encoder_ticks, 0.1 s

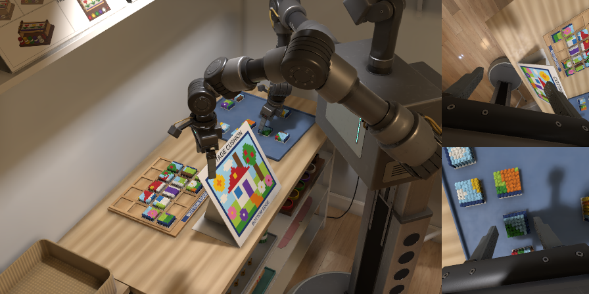R joints 23 97 -111 113 11 -30 -46, 120 -629 60, 19 -24 -95, -78 -62 0, 65. L joints 136 -13 -139 83 -31 50 -166, 536 -20 435, 0 0 -100, 0 -100 0, 110. Torso joints 846. Base. Camera 786 1043 1330, -21 -76 -61, -96 29 -3
2307,3148,784,3339,2176,1702,1529,65,3597,1896,463,2998,1701,2620,163,110,846,0,0,2048

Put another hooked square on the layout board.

2308,3147,785,3338,2173,1700,1536,65,3597,1895,463,2997,1701,2620,163,110,846,0,0,2048
